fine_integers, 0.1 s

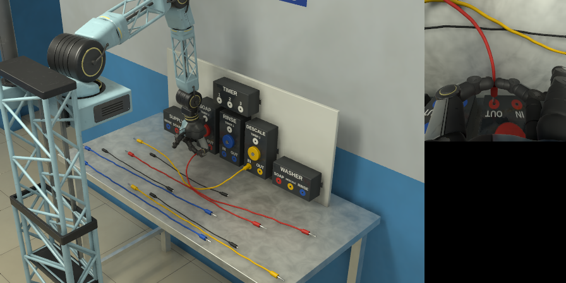R 664 100 69, 14 -1 -99, 3 100 0, 1, tips 0 -15 158, 30 118 163, 0 9 161, -30 118 163. Camera -898 -1564 1382, 62 62 -48, 71 -71 0
66372,10033,6883,499,29978,-101,130,0,-1535,15845,3034,11750,16312,0,925,16062,-3034,11786,16252

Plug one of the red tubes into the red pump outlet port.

67166,10116,6468,563,29908,-149,45,0,-1187,15675,3034,11742,16319,0,368,15781,-3034,11781,16255
